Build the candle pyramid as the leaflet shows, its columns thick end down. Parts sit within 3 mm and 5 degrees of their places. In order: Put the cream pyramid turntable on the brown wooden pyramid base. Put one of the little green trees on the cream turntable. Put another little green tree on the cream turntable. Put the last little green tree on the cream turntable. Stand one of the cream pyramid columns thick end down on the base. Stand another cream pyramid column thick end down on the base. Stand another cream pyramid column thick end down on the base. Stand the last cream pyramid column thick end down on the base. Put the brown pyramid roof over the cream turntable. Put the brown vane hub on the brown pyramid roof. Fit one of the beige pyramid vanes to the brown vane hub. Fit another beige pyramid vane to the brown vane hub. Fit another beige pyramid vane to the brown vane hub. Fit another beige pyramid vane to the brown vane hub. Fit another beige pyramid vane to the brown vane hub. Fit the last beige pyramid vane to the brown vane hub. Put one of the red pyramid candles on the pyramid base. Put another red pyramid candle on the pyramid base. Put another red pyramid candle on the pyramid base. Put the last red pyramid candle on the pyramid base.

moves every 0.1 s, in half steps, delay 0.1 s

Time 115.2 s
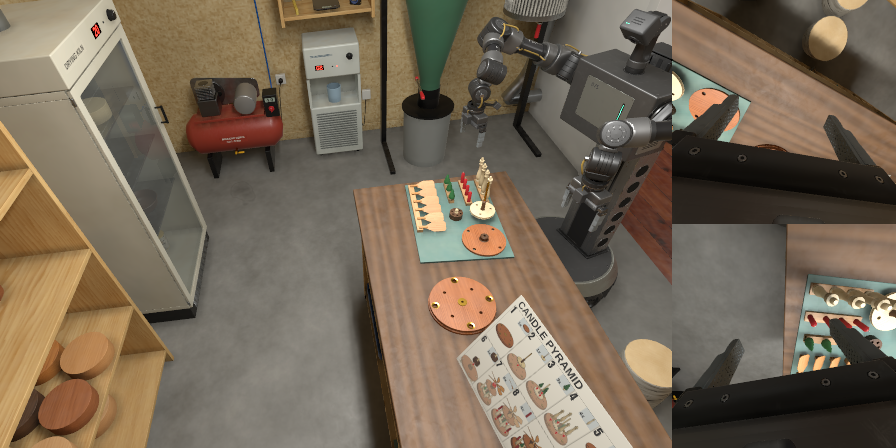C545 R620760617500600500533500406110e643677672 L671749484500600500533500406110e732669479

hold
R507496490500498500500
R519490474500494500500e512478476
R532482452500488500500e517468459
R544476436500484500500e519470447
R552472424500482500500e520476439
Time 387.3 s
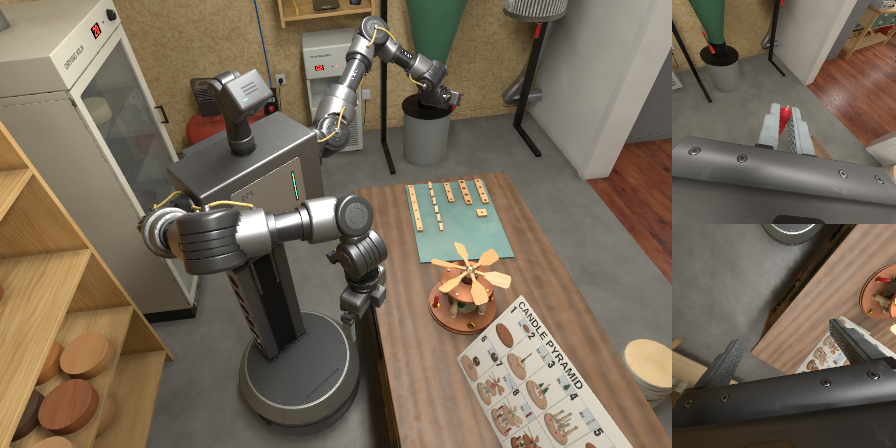C545 R496705374500600500556500583110e437625364 L602711616556546569578500437012e516637589

B500500436
R498500499 B500500430
L499498497 B500500425
B500500421
R496500499 L499498497 B500500417
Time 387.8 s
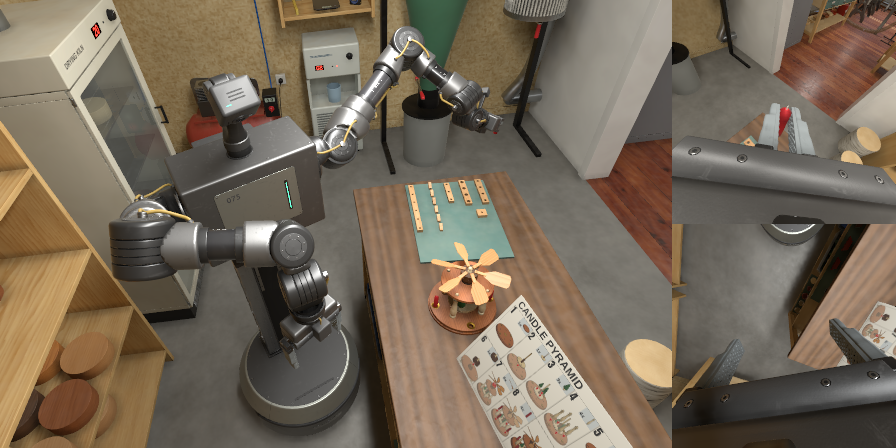C545 R467705359500600500575500566110e409625363 L630711566571545553560500420012e540637563

B500500417
B501500416
B501500420
B500500424
B500500429
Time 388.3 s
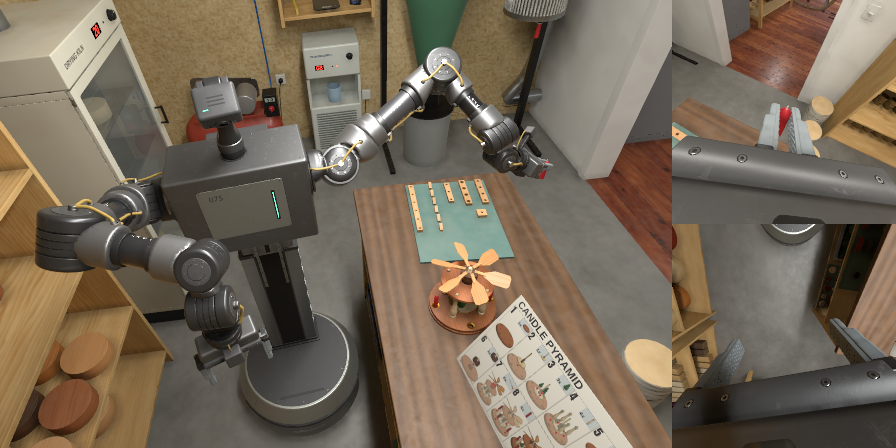C545 R429706350500600500591500541110e375625371 L646711500584545530534500406012e559637523

R501498503 B500500434
B500500443
L501500503 B500500451
B500500461
R502500501 L501500503 B500500473
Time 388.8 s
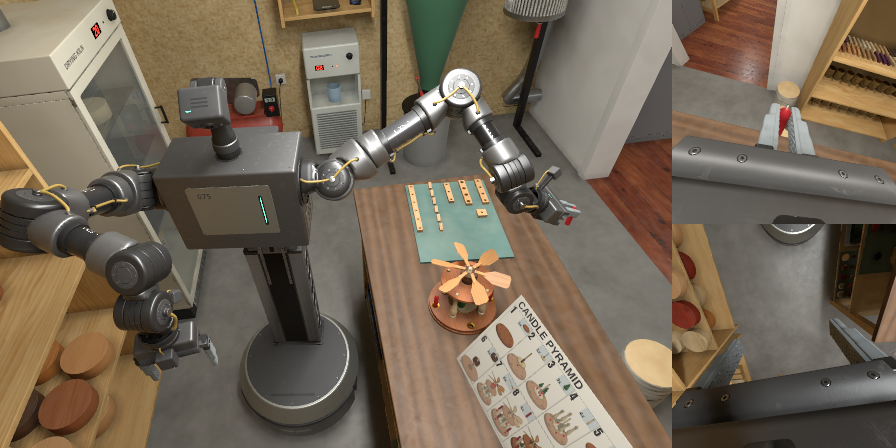C545 R401705351500600500598500521110e352625384 L645711451588545511513500401012e565637490

L501500504 B500500483
R504500501 L502500507 B501500492
L501500504 B505500489
R502500501 B513500476
R497500497 L496500492 B521499458
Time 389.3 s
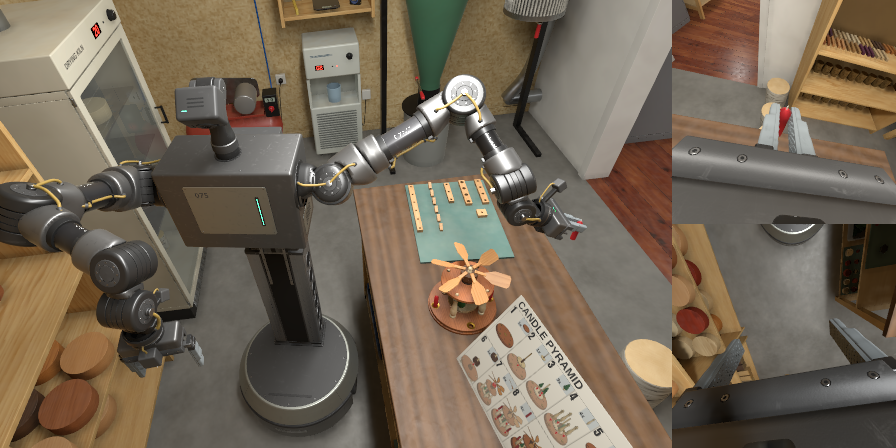C545 R394705351500600500599500515110e346625388 L643711438589546506506500400012e565637481

B527499444
R489506488 L492496485 B532498435
B536498429
L496498499 B536498428
B534498431
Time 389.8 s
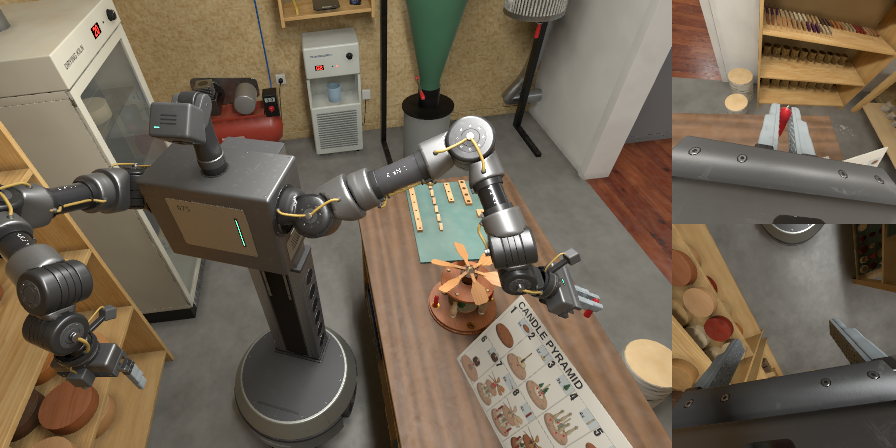C545 R363706343500600500600500493110e326625391 L625711374588545487485500401012e560637437

B530498438
R501498504 B525499450
L503498505 B518499465
B509500482
R507496504 L508500509
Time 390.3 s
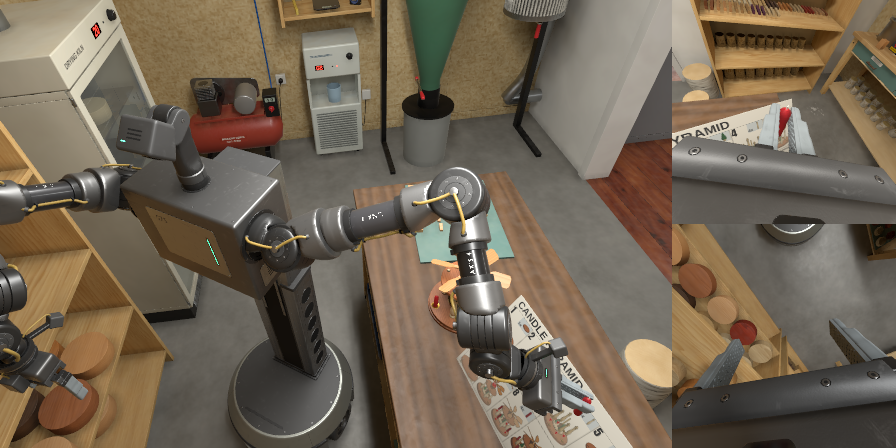C545 R336706343500600500597500475110e307625397 L599711325584545471467501406012e546637395

L509500511
hold
R500500500
hold
hold
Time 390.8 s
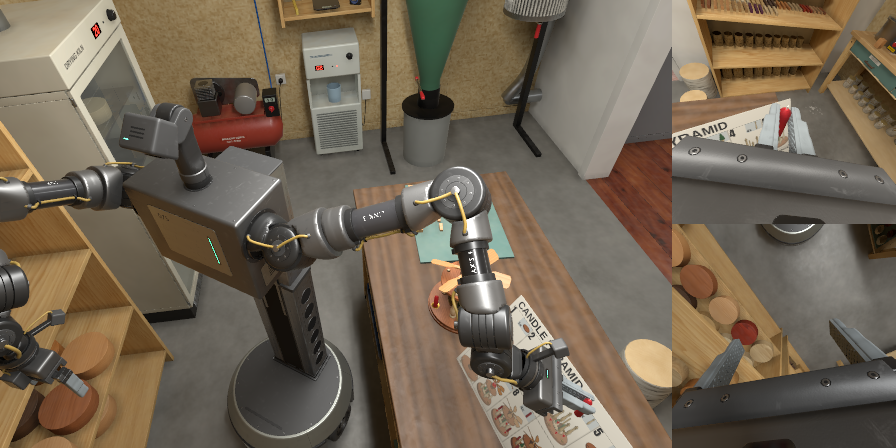C545 R337705344500600500597500475110e307625397 L600711326584545471467500406012e545637394

hold
hold
hold
hold
L488518505505506512500
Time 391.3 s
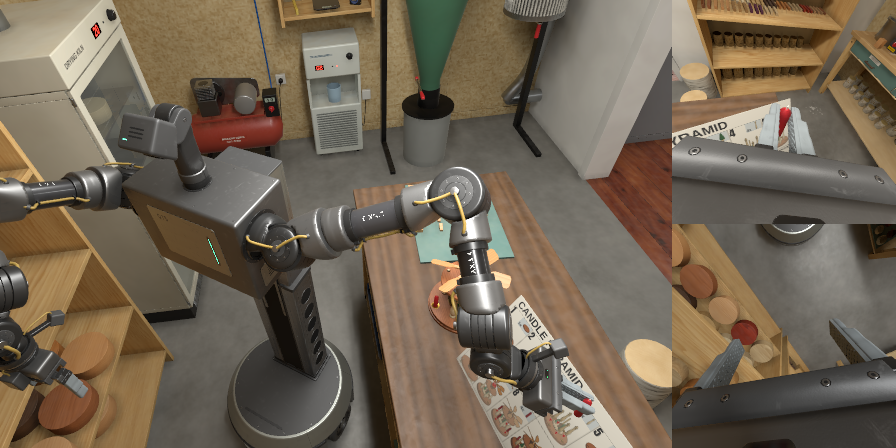C545 R337705344500600500597500475110e307625397 L600711326584545471467500406012e545637394

L476542515510512526500
L463568536512506533500
L456586551509496530500
L451596562509486526500
L450598564508480521500
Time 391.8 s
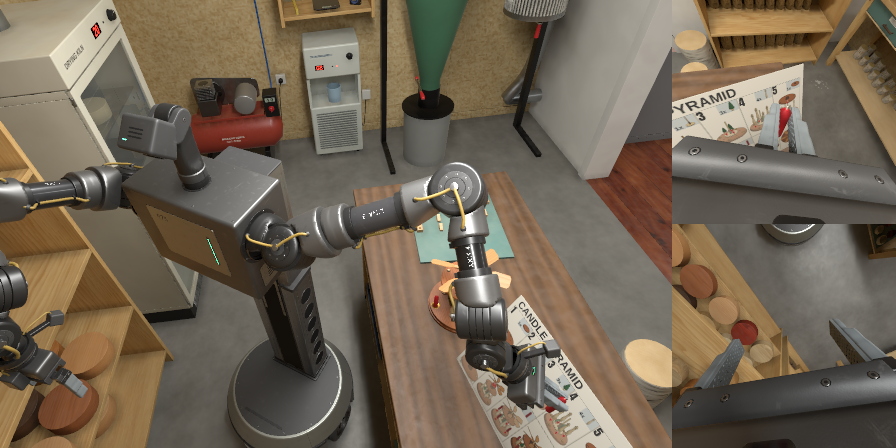C545 R337705344500600500597500475110e307625397 L593726333572564473465500406012e545637398

L450594566507476519500
L452592571505472516500e510536470
L455588576504470514500e509538465
L454588578503468511500e508542461
L457584581501464509500
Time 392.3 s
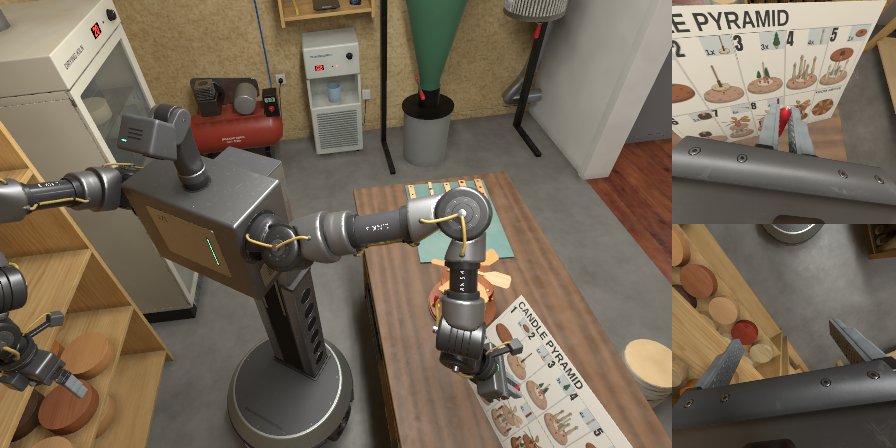C545 R337705343500600500597500475110e307625397 L581749351566574491487500401012e548645392

L457582581500462506500
L460576586501458504500
L459572594501454503500
L464566600501450498500
L468562605502446492500
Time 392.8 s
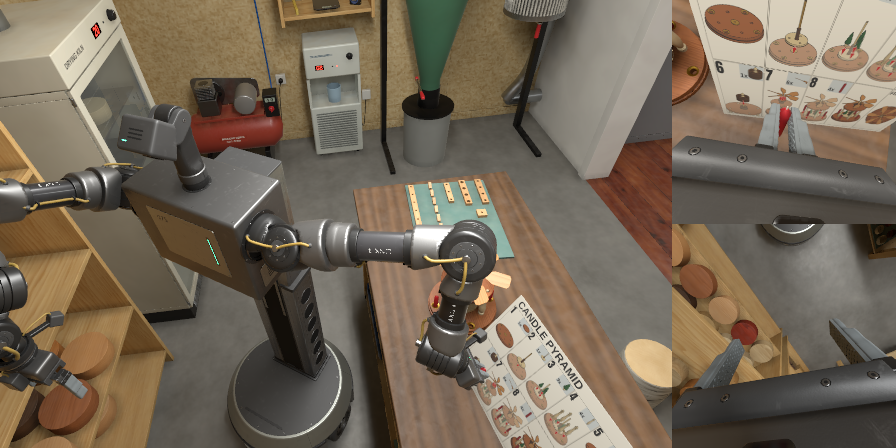C545 R337705343500600500597500475110e307625397 L571769373562577514522500402012e548657379

L471556610506444489500
L474550614509446486500
L475544618512450483500
L478538615517460478500
L482532601521486473500
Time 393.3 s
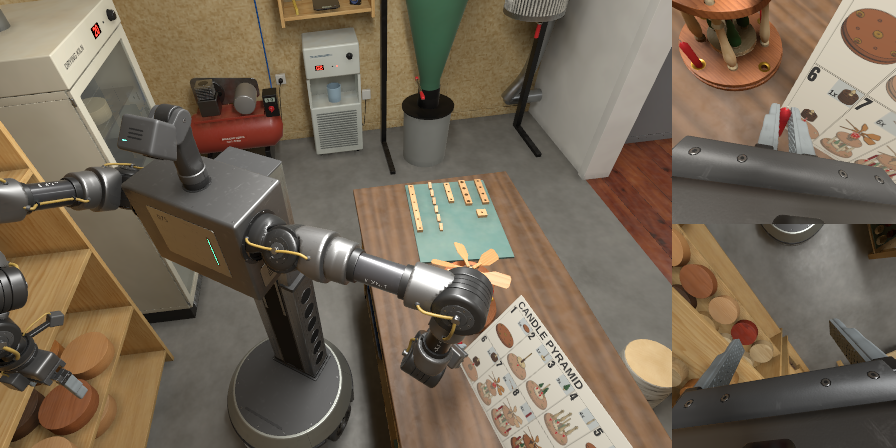C545 R337705343500600500597500475110e307625397 L564782401558568545562499421012e544674363

L488528582524516470500e439654441
L498520552519540473500
L504514527513548479500
L504508508508534488500
L501504503504516495500
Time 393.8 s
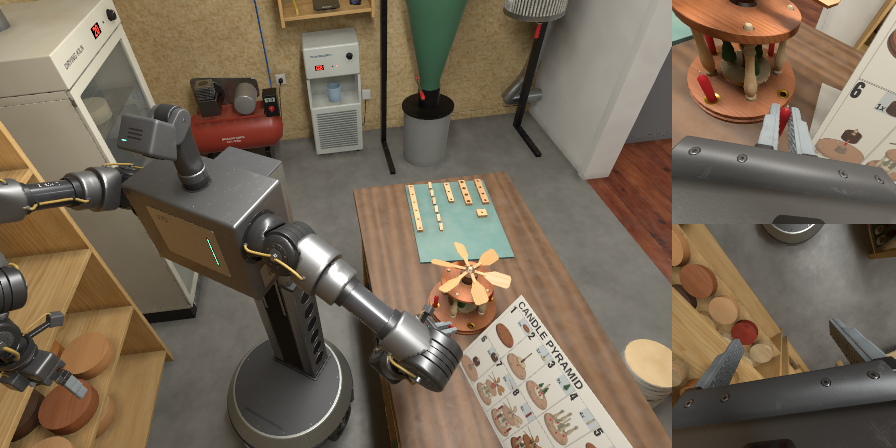C545 R337705343500600500597500475110e307625397 L563787415579547539545500410012e530708351

hold
hold
hold
hold
L505482504
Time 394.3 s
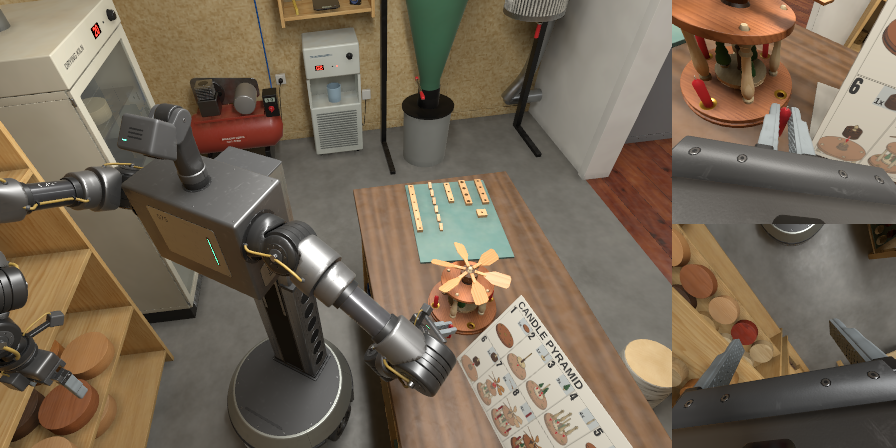C545 R337705343500600500597500475110e307625397 L564787415581545537542500409012e528713351

L514472509
L536488520500498500500
L557514531
L574520536
L576512537
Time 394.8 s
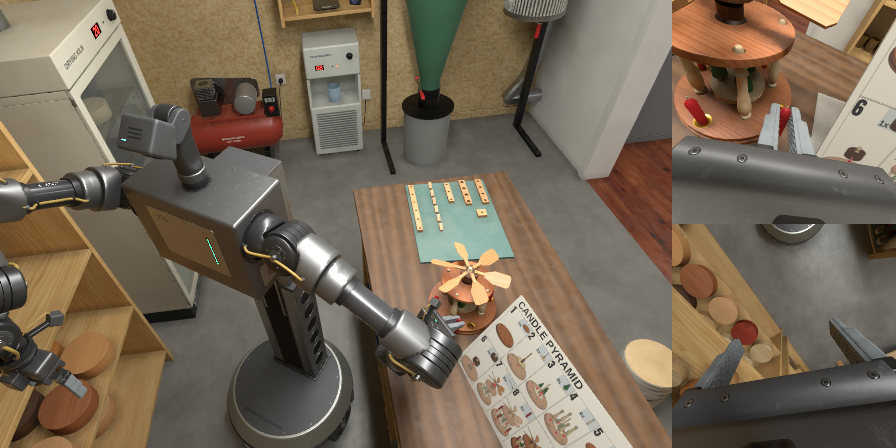C545 R337705343500600500597500475110e307625397 L572786420581545538542500409012e531710354

L562504528e524482524
L540500519e520482521
L520498509
hold
hold
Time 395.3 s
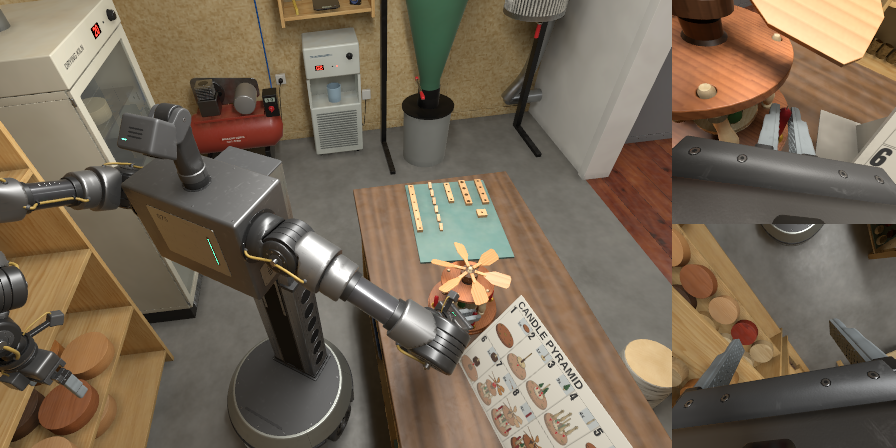C545 R337705343500600500597500475110e307625397 L584787425581545538542500409012e536707359

hold
hold
L499500502
L497500503
L497504503
L497508501
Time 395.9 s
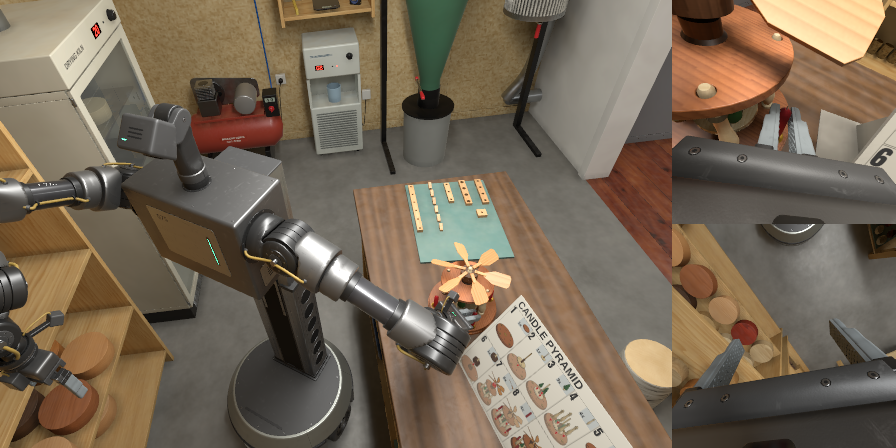C545 R337705343500600500597500475110e307625397 L584787425581545538542500409012e536707359

L498512499
L500512500
L500512500
L500508500
L499504502
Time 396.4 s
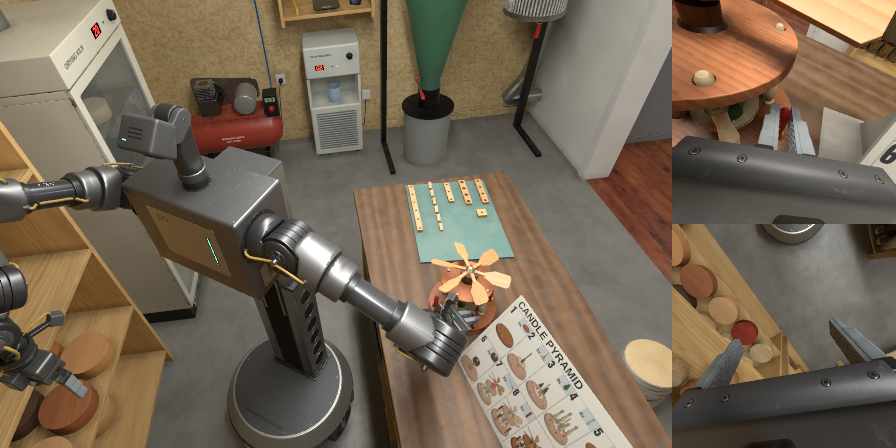C545 R337705343500600500597500475110e307625397 L583790425581545538542500409012e535710359

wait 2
L498500499
hold
L498502499
L500502500
L500506500
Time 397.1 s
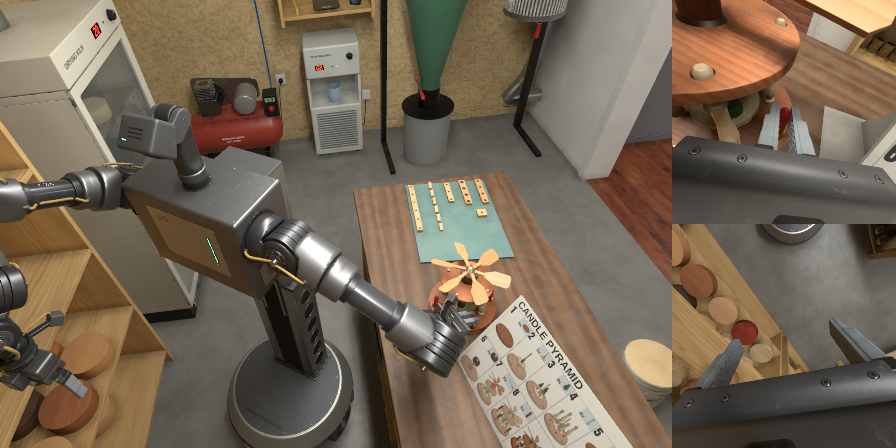C545 R337705343500600500597500475110e307625397 L583791425581545538542500409012e534710359

L500508500
L500512500
L499512502
L499508502
L500504500500500500512
